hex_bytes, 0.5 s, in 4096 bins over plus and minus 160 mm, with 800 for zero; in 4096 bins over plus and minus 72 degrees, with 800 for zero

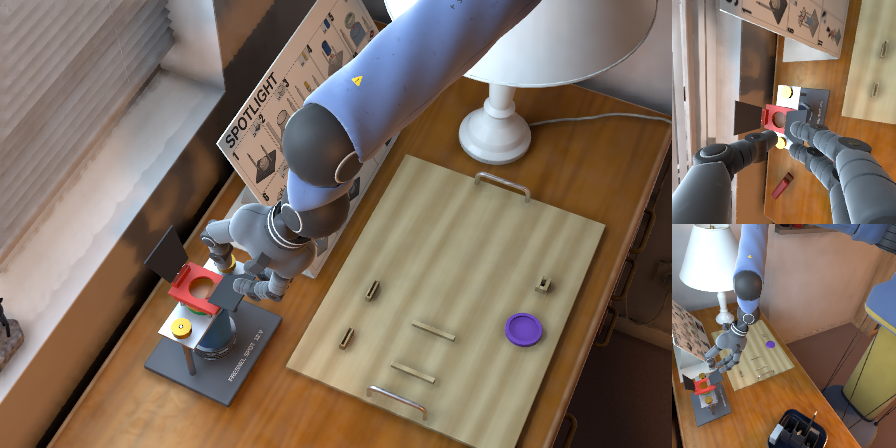R -148 1200 793, -42 87 26, 80 49 -35, 15, tips 0 -19 176, 15 18 178, -15 18 178. Base. Camera 2222, -1 81 58, 100 1 0

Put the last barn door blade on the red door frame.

81D9925798AF80C80FAC980071F8008008E48018008E1801800800800
